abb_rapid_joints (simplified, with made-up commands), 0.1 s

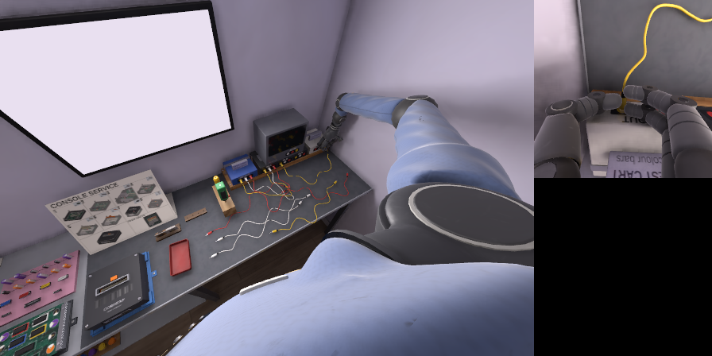R joints 66 61 -89 49 -62 6 -12, 749 -853 71, 9 0 -100, -1 100 0, 2, tips 0 -13 159, 15 10 161, -15 13 161. Torso joints 939. Base. Head -29 52. Camera 121 -47 927, 54 -29 -79, -48 -88 0
MoveAbsJ [65.6,61.3,-89.3,48.8,-61.5,5.5,-11.8], v10, fine, tool0;
g_MoveTo 1.9;
Set_thumb [0.0,-13.1,159.0];
Set_index [15.2,9.8,161.1];
Set_middle [-15.2,12.7,161.4];
Set_torso [938.5];
Set_base [0.0,0.0,0.0];
Set_head [-28.6,51.6];

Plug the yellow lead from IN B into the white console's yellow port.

MoveAbsJ [65.4,62.3,-89.0,50.4,-61.6,5.0,-11.1], v80, fine, tool0;
g_MoveTo 0.0;
Set_thumb [0.0,3.7,147.4];
Set_index [15.2,-5.3,151.5];
Set_middle [-15.2,-4.6,150.8];
Set_base [0.4,-0.1,0.1];
Set_head [-28.7,51.6];
